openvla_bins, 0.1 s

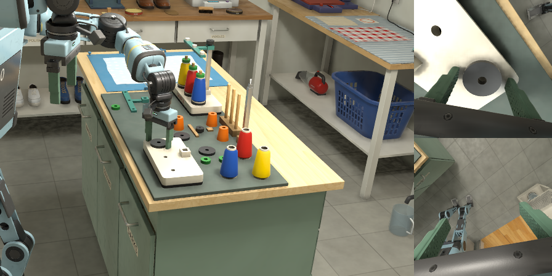R -321 -110 1365, -8 90 42, -9 42 -90, 110. L -160 11 2014, -8 90 43, -81 -31 50, 74. Base. Camera 936, 8 -90 -42

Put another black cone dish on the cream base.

128 128 128 128 128 128 255 129 125 127 128 128 128 171 128 128 128
